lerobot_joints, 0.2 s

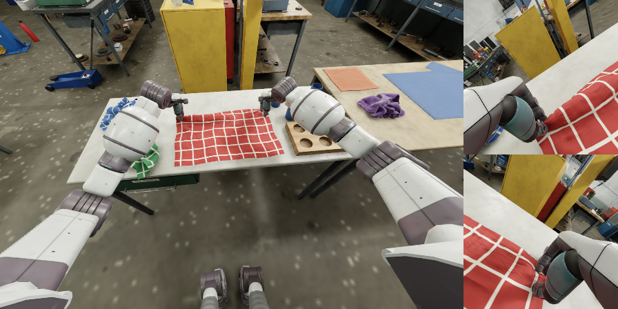R joints 69 38 -52 81 -145 59 -144, 874 -264 821, 3 0 -100, 100 1 3, 23, tips 21 33 153, 30 75 155, 6 77 154. L joints 56 28 -31 93 21 -75 31, 831 208 868, 5 0 -100, -100 -2 -5, 0, tips 20 -44 154, 28 -62 155, 5 -61 154. Torso joints 491. Base. Camera 178 -6 1444, 55 -5 -83, -9 -100 0
{"right_j1.pos": 68.6, "right_j2.pos": 38.3, "right_j3.pos": -52.1, "right_j4.pos": 80.8, "right_j5.pos": -144.5, "right_j6.pos": 59.1, "right_j7.pos": -144.5, "right_grip.pos": 19, "right_thumb_x.pos": 21.0, "right_thumb_y.pos": 32.9, "right_thumb_z.pos": 153.2, "right_index_x.pos": 30.0, "right_index_y.pos": 74.5, "right_index_z.pos": 155.0, "right_middle_x.pos": 5.5, "right_middle_y.pos": 77.0, "right_middle_z.pos": 154.4, "left_j1.pos": 56.5, "left_j2.pos": 28.3, "left_j3.pos": -31.1, "left_j4.pos": 93.3, "left_j5.pos": 21.2, "left_j6.pos": -75.1, "left_j7.pos": 30.8, "left_grip.pos": 0, "left_thumb_x.pos": 19.8, "left_thumb_y.pos": -43.9, "left_thumb_z.pos": 153.6, "left_index_x.pos": 28.4, "left_index_y.pos": -62.3, "left_index_z.pos": 154.7, "left_middle_x.pos": 5.4, "left_middle_y.pos": -60.7, "left_middle_z.pos": 153.7, "t1.pos": 491.1, "forward.pos": 0.0, "left.pos": 0.0, "turn_left.pos": 0.0}

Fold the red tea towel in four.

{"right_j1.pos": 68.2, "right_j2.pos": 38.6, "right_j3.pos": -52.1, "right_j4.pos": 81.1, "right_j5.pos": -144.8, "right_j6.pos": 58.9, "right_j7.pos": -144.1, "right_grip.pos": 11, "right_thumb_x.pos": 21.0, "right_thumb_y.pos": 37.9, "right_thumb_z.pos": 153.2, "right_index_x.pos": 30.0, "right_index_y.pos": 68.5, "right_index_z.pos": 155.0, "right_middle_x.pos": 5.5, "right_middle_y.pos": 72.0, "right_middle_z.pos": 154.4, "left_j1.pos": 56.5, "left_j2.pos": 28.3, "left_j3.pos": -31.1, "left_j4.pos": 93.2, "left_j5.pos": 21.2, "left_j6.pos": -75.1, "left_j7.pos": 30.8, "left_grip.pos": 0, "left_thumb_x.pos": 24.8, "left_thumb_y.pos": -76.0, "left_thumb_z.pos": 141.1, "left_index_x.pos": 28.8, "left_index_y.pos": -40.4, "left_index_z.pos": 145.1, "left_middle_x.pos": 6.5, "left_middle_y.pos": -52.8, "left_middle_z.pos": 149.3, "t1.pos": 490.9, "forward.pos": 0.1, "left.pos": 0.0, "turn_left.pos": 0.0}
